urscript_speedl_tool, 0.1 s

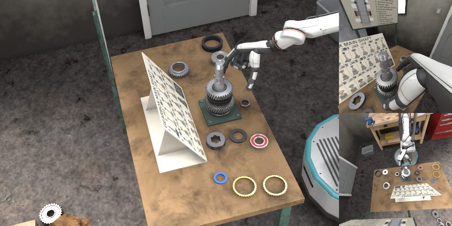R 155 1326 1331, -41 82 -39, -68 1 73, 79, tips 21 -2 177, 21 135 178, 9 62 106, -14 57 94, -30 55 84. Camera 1510, -7 75 66, 100 9 0

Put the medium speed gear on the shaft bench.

speedl(in_tool([0.035, 0.106, 0.122, 0.00, 0.00, 0.00]), a=5)
rq_move(107)
set_thumb([0.000, 0.000, 0.000])
set_index([0.000, 0.000, 0.000])
set_middle([0.000, 0.000, 0.000])
set_ring([0.000, 0.000, 0.000])
set_little([0.000, 0.000, 0.000])
